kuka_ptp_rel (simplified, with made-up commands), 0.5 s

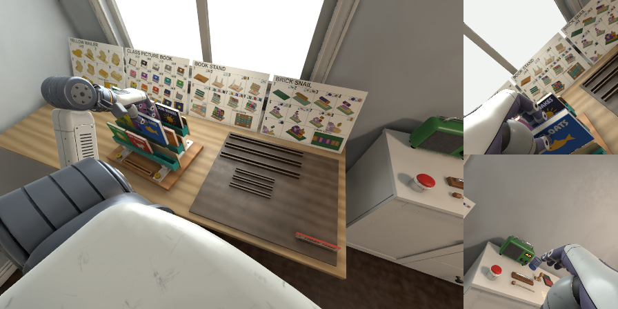R joints -29 64 31 130 36 -42 38, 501 -405 380, 53 0 -85, 85 0 53, 96, tips 15 -12 123, 21 106 124, 4 106 125, -13 107 122, -28 104 102. L joints -13 30 65 128 56 -97 -14, 320 543 339, 16 6 -99, -97 -16 -17, 7, tips 15 -36 124, 24 -57 125, 6 -58 125, -10 -43 56, -22 -42 51. Torso joints 809. Base. Head 37 52. Camera 110 45 753, 49 36 -79, 60 -80 0

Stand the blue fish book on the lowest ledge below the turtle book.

R: PTP_REL {A1 -0.05, A2 -0.17, A3 -0.11, A4 0.06, A5 -0.21, A6 0.07, A7 -0.01}
L: PTP_REL {A1 -3.44, A2 -11.33, A3 -3.19, A4 -8.47, A5 -3.80, A6 13.40, A7 -15.13}
L: GRIP(0.0)
SET_torso({t1 1.3})
